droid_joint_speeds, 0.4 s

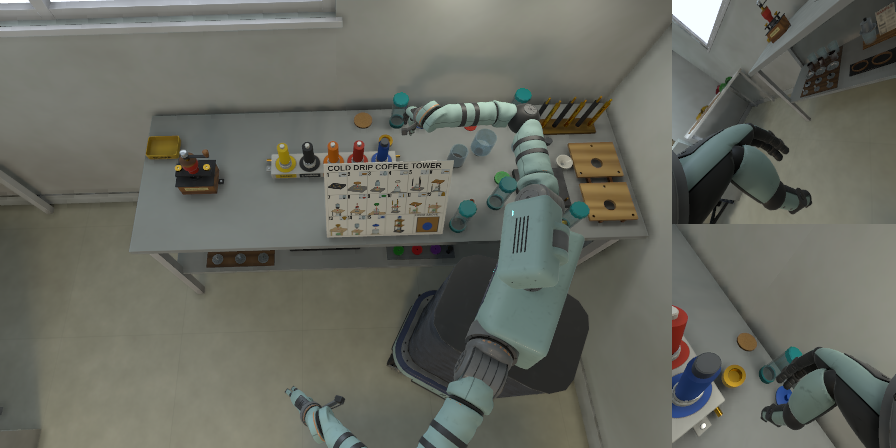R joints 50 81 -32 107 88 -113 120, 525 -430 199, 1 0 -100, 65 -76 0, 34, tips 13 16 105, 18 62 106, 3 63 106. L joints 9 89 -32 98 81 -23 18, 434 492 -3, -1 0 -100, -99 13 1, 51, tips 13 -8 105, 18 -71 106, 4 -71 105. Torso joints 207. Base. Camera 317 466 1419, 19 -35 -92, -88 -47 -1

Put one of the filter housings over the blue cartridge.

[-0.52, 0.75, 0.10, 0.10, 0.28, 0.28, 0.48, 0.07, 0.000, -0.032, -0.002, 0.000, 0.033, -0.002, 0.000, 0.032, -0.002, 0.00, 0.00, 0.00, 0.00, 0.00, 0.00, 0.00, 0.37, 0.000, 0.000, 0.000, 0.000, 0.000, 0.000, 0.000, 0.000, 0.000, 0.000, 0.000, 0.000, 0.000]
